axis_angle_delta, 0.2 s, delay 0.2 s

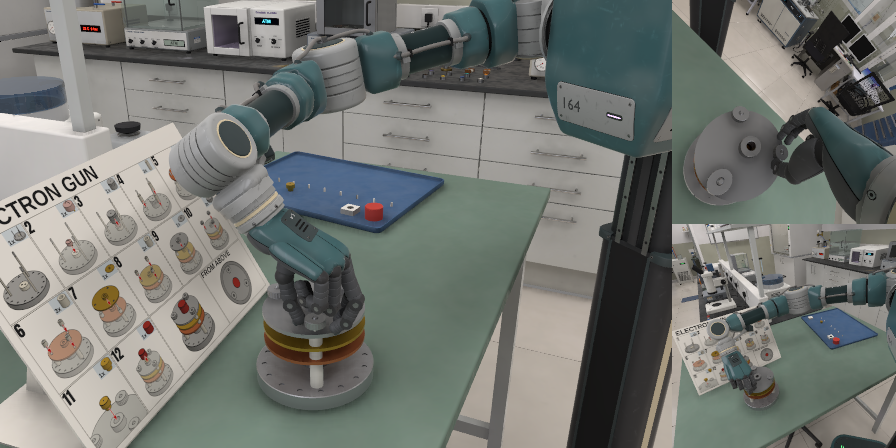R 544 54 119, -1 2 -100, -77 64 2, 31, tips 15 24 124, 23 69 125, 6 69 126, -10 41 66, -21 39 59. Base. Camera 805 635 523, -40 -82 -41, -90 44 -1

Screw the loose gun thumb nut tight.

position: 0.1 -0.2 0.0; rotation: -0.21 -0.02 0.98 2.3; gripper: 3.0; thumb: 0.0 0.0 0.0; index: 0.0 0.0 0.0; middle: 0.0 0.0 0.0; ring: 0.0 0.0 -0.1; little: 0.0 0.0 0.0
base: 0.0 0.0 0.0
